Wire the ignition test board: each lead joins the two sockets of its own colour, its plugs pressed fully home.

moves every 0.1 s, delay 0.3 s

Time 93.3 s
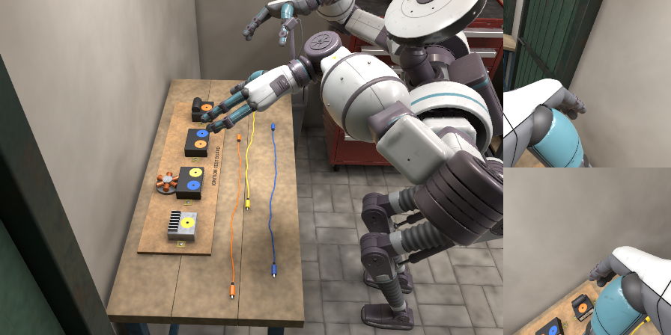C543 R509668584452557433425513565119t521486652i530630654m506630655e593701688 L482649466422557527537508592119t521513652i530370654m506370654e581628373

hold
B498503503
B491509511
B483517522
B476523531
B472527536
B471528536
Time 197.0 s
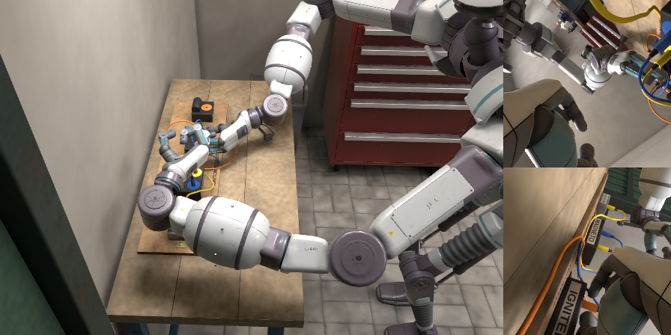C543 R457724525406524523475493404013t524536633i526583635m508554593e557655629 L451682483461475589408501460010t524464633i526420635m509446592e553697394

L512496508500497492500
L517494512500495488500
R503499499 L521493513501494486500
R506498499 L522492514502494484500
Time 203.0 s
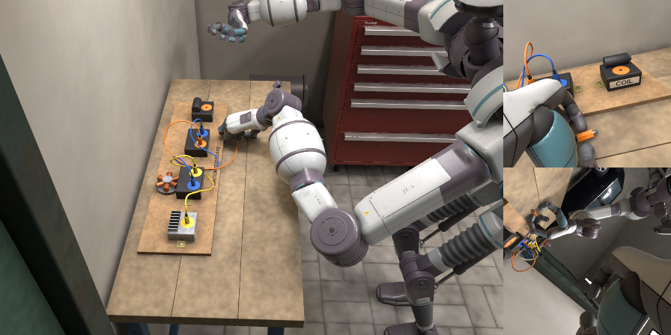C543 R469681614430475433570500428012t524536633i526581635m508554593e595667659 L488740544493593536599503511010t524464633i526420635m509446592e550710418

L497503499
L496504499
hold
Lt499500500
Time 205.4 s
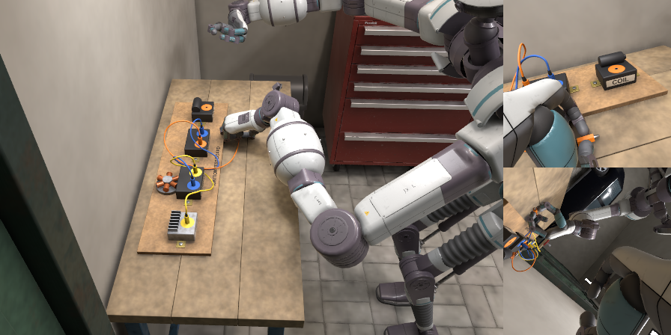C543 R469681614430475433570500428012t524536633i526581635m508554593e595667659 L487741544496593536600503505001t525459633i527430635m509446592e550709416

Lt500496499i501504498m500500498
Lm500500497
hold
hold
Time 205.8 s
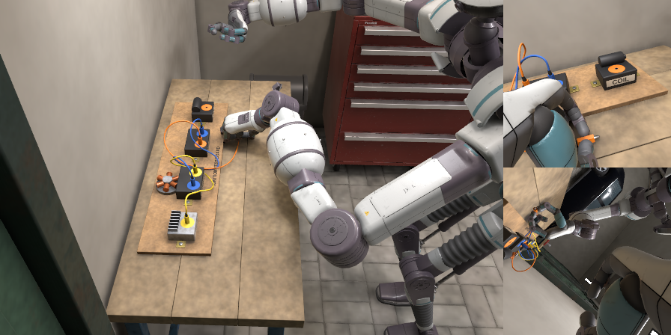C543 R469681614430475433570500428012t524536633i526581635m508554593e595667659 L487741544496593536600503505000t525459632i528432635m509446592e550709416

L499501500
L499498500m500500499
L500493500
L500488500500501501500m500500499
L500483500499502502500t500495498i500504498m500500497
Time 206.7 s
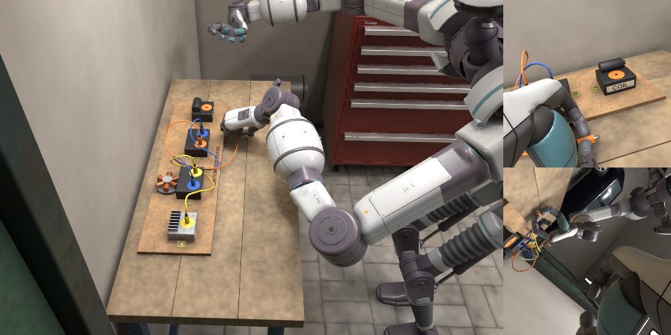C543 R469681614430475433570500428012t524536633i526581635m508554593e595667659 L487736544495593535600504503000t525458633i528432635m509446588e549707416

L500480505491511511500m500500496
L497485507491511511500
L496488509491511512500m500499498
L495491509490511512500
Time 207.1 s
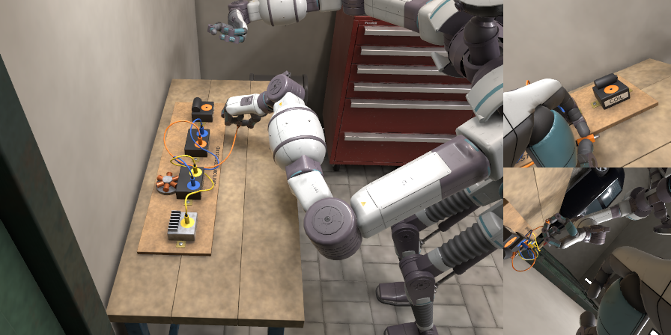C543 R469681614430475433570500428012t524536633i526581635m508554593e595667659 L487725544485595526598518491000t525457633i528432636m509445582e544698416

L495492510490511512500
L495492510491511512500e492483504
L495493510491511512500e493483503
L494493509491511512500e494484503
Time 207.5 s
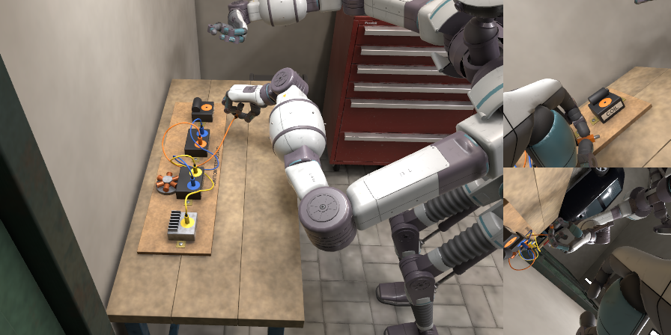C543 R469681614430475433570500428012t524536633i526581635m508554593e595667659 L485720547472595515590531471000t525457633i528432636m509445579e541691417

L495493510491511512500
L496493510491511512500
L495493510491511512500
L495494509491511511500t501495498
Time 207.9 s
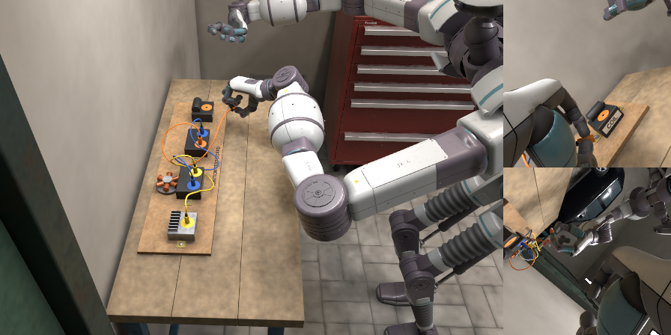C543 R469681614430475433570500428012t524536633i526581635m508554593e595667659 L482716551457590508577541451000t525457633i528432636m509444579e538684419

L495493509490511511500
L495493509490511512500e495482502
L494493509491511512500e495482502
L494494509491511512500e496484501
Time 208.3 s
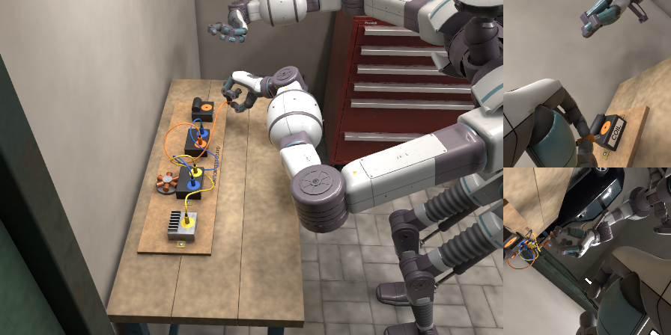C543 R469681614430475433570500428012t524536633i526581635m508554593e595667659 L479713556442581504559546434000t525457633i528432636m509444579e536679421

L495494509491512511500
L495493509491512511500
L494494508491511512500
L494494508491511512500t501493497i501506497
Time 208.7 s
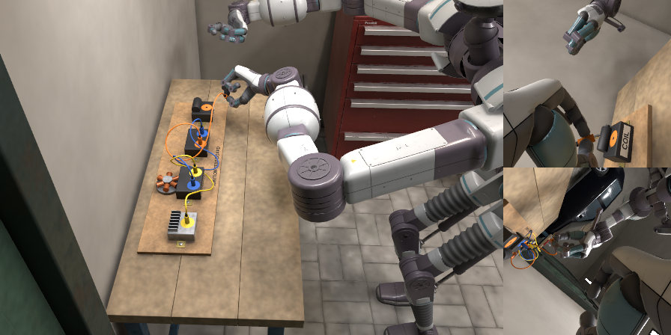C543 R469681614430475433570500428012t524536633i526581635m508554593e595667659 L476709560428570503539543419000t525457633i528432636m509444579e533671422

L494494508491511511500t501494497i501505497
L494494508490511511500t500495498i500504498e497480502
L493494508490511512500e497479504
L492496508491511512500t500495497i501505497e497481505
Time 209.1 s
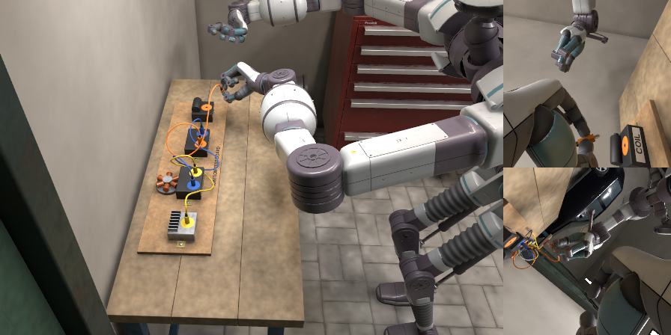C543 R469681614430475433570500428012t524536633i526581635m508554593e595667659 L473705564418556507516536408000t525457633i528432636m509444579e532665423

L491499508491512511500i501504498e498486504
L486506508490511511500t500495498e498492506
L481513507491511511500i501505498e499500506
L479520506492510510500t501494497i501506497
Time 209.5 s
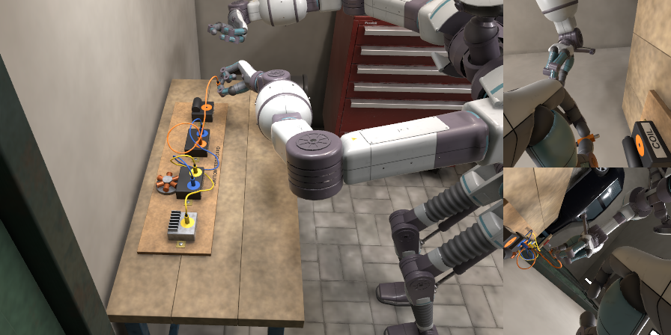C543 R469681614430475433570500428012t524536633i526581635m508554593e595667659 L470702568410542514495523403000t525457633i527432636m509444579e531657425

L480522505493508509500t501495497i501505497
L486521504495506506500
L491515502498504503500t500495498
L497509501499501501500
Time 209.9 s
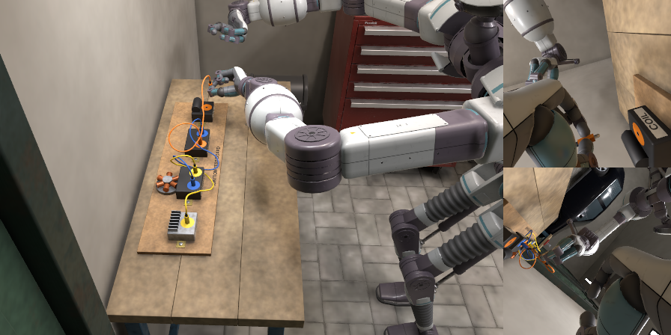C543 R469681614430475433570500428012t524536633i526581635m508554593e595667659 L462707572407529524477507403000t525457633i528432636m509444579e530656427

L500505500
L500501500500500500500
hold
hold
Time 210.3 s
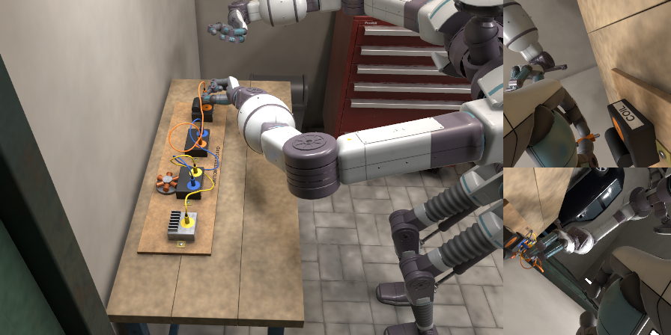C543 R469681614430475433570500428012t524536633i526581635m508554593e595667659 L458714573407525528471500404000t525457633i528432636m509444579e531663429

hold
R498497497501500499500 L501503499501500500500
R496494494503501497500 L501505497
R493490490505501494500 L502508496502499500500
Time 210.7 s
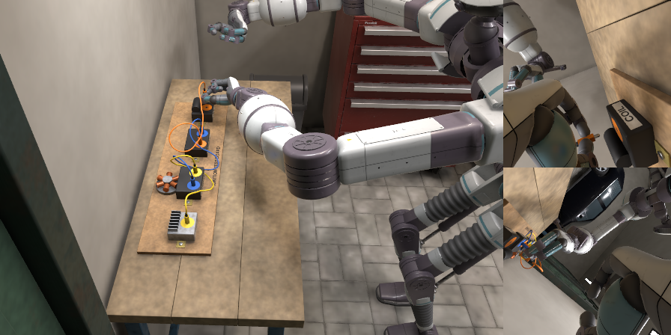C543 R469681614430475433570500428012t524536633i526581635m508554593e595667659 L458714573407525528471500404000t525457633i528432636m509444579e531663429

R492488488507501493500 L501508496503499500500
R493489489506501494500 L502509497
R495492493504501496500 L501507498501500501500
L501507500
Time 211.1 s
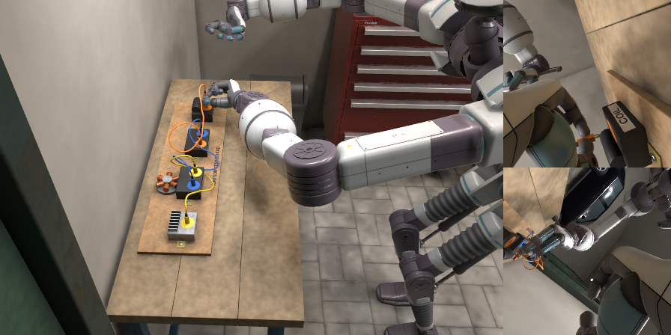C543 R466679611428483432569500427012t524536633i526581635m508554593e595665660 L458717572407524528472502404000t525457633i528432636m509444579e531667428

R499499500501500499500 L500505500
hold
L500501500
hold
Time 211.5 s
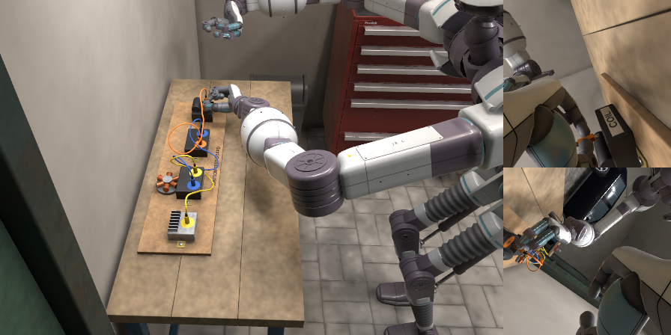C543 R465676609427490432568500427012t524536633i526581635m508554593e595661660 L458720571407523528472504404000t525457633i528432636m509444579e533673427

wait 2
L500500501t501493497i501506497
L500501501
L500502500e499498501
L500503500i501507496
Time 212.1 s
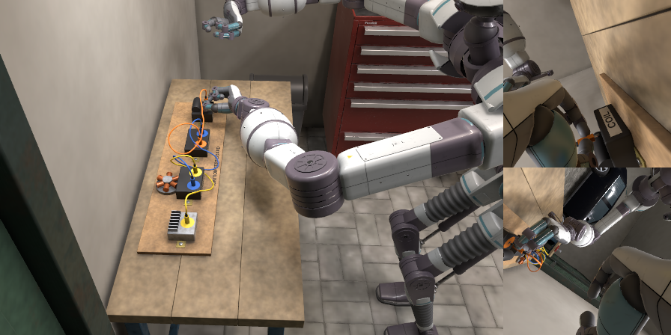C543 R465676609427491432568500427012t524536633i526581635m508554593e595661660 L458720571407523528472504404000t525457633i528432636m509444579e533674427

L500503500
L500503500
L500504500
Lt501492496i502508495
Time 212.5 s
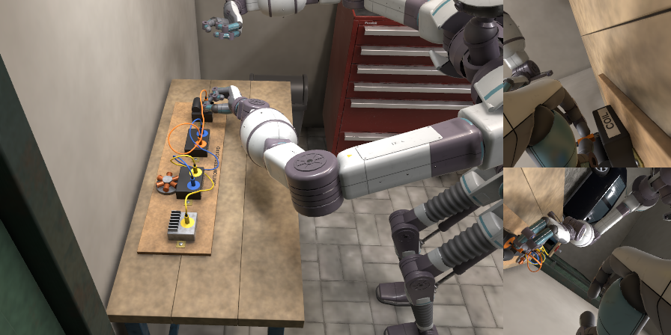C543 R465676609427491432568500427012t524536633i526581635m508554593e595661660 L458721571407523528472504404000t525457633i528432636m509444579e533674427

Lt501490496i502509495
Lt501489495i502511494
Lt502487494i502512493
Lt502484492i503516491
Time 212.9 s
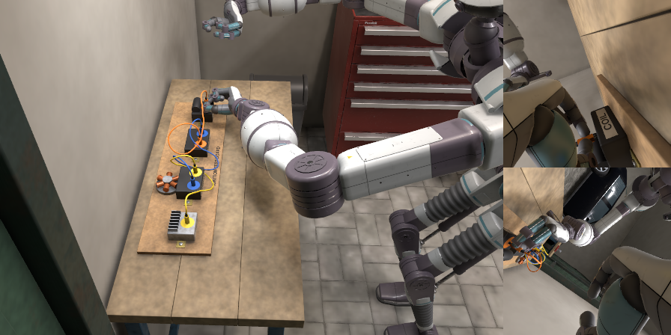C543 R465676608427491432568500427012t524536633i526581635m508554593e595661660 L458722571407523528472504404000t525457633i527432636m509444579e533675427

Lt504478488i505521486
L499502500t504477487i505521485
L499504500t504476487i505522485
L499506500
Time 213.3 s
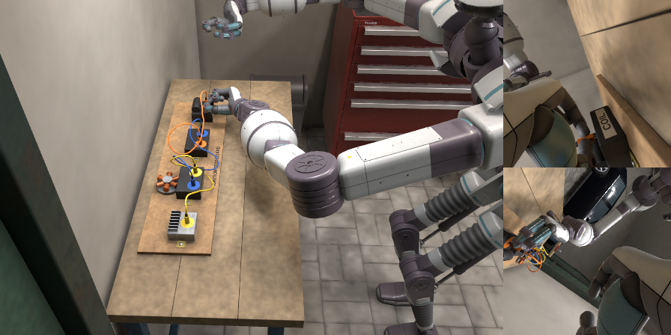C543 R465676608427491432568500427012t524536633i526581635m508554593e595661660 L458722571407523528472504404000t525457633i527432636m509444579e533675427

L499508499
L499510499
L498511498
L498510498
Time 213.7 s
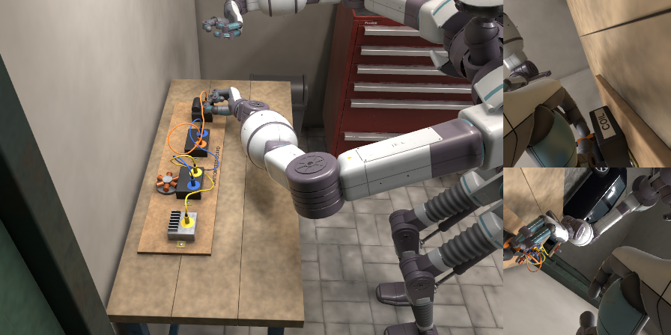C543 R465676608427491432568500427012t524536633i526581635m508554593e595661660 L458723571407523528472504404000t525456633i527432637m509444579e533676427

L498510498
hold
L498508499t503478487i505524483
L499505499
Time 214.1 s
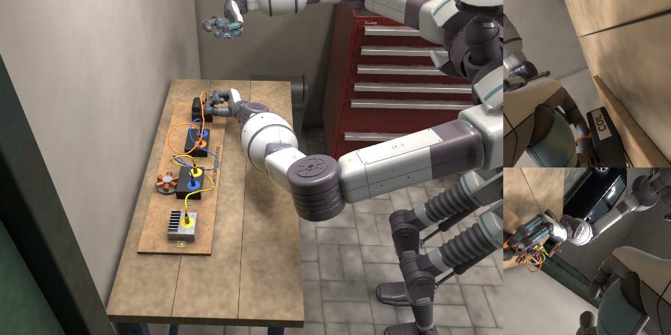C543 R465676609427491432568500427012t524536633i526581635m508554593e595661660 L458724571407523528472504404000t524455633i527432637m509444579e534677427

L499503500
L499502500
L499501500
hold
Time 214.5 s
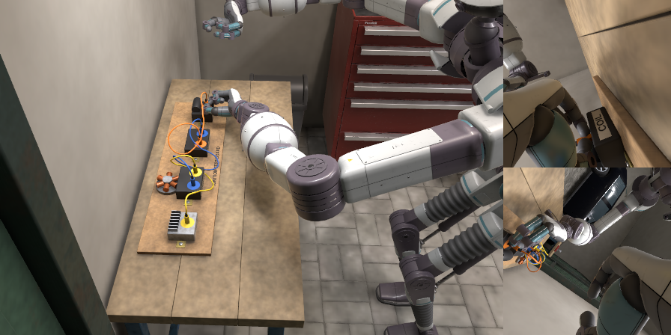C543 R465676609427491432568500427012t524536633i526581635m508554593e595661660 L458724571407523528472504404000t524455633i528432637m509444579e534677427

hold
R506501500t500496500i499504500 Lt501488494i502513492
R513502500t500492500i499508500 Lt499500500i500501500
R525503500t500489502i499510500 Lt500501500i501500500
R535504499t499489505i498510505 Li500499500
R544504500t497491509i498507508 Lt500501500i500499500
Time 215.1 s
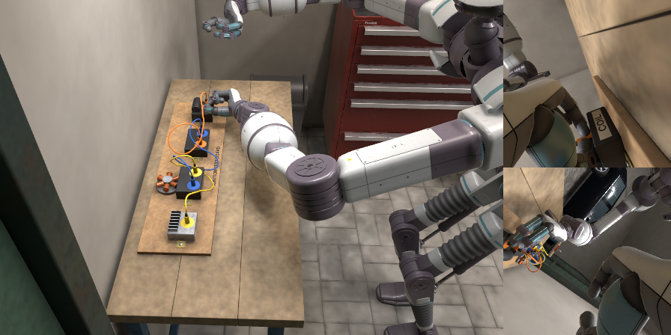C543 R466676608427491432568500427013t524535633i526582635m508554593e596661661 L458724571407523528472504404000t524455633i527432637m509444579e534677427

R550505500t497494507i498506508e546490518 Lt501502500i500499500
R553505500e547488516 L501500499t501506500i500495500m500500501
R553505499e546489513 L504499498t500509500i499489498m500501506
R548505499t500499501 L509497497t499510500i498487497m500500507
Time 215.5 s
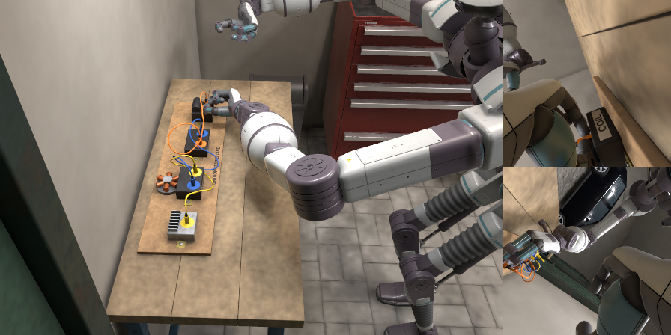C543 R480678608427491433568500426033t523521639i523595640m508554593e610660667 L458724571407523528472504404000t524457633i527430637m509444579e534677427

R540504499t502499501 L515496496t499510501i498489499m500500507
R528503499t501499500 L523492493t500510500i499491500m500500507
R518502500 L529486491t500510503i499492500m500501506e499483484
R508501500 L532479490t497510509i498491504e498475483
